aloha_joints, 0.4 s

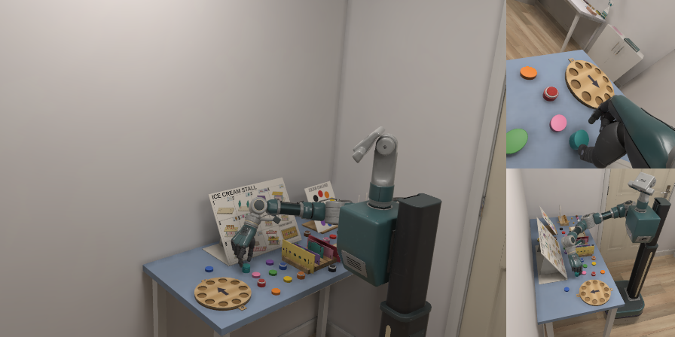R joints 72 1 -75 66 97 -73 -55, 501 207 48, -1 0 -100, -40 92 0, 25, tips 14 19 124, 15 73 125, 7 45 65, -10 41 58, -22 41 53. Torso joints 626. Base. Camera -872 1117 910, 79 -54 -28, -55 -83 4
[1.252, 0.019, -1.315, 1.146, 1.699, -1.271, -0.967, 0.27, 0.014, 0.019, 0.124, 0.015, 0.073, 0.125, 0.007, 0.045, 0.065, -0.010, 0.041, 0.058, -0.022, 0.041, 0.053, 0.626, 0.000, 0.000, 0.000]

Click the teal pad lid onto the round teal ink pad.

[1.234, -0.029, -1.351, 1.098, 1.692, -1.230, -0.978, 0.27, 0.015, 0.018, 0.124, 0.015, 0.075, 0.125, 0.007, 0.043, 0.074, -0.010, 0.040, 0.065, -0.021, 0.040, 0.059, 0.626, 0.000, 0.000, 0.000]
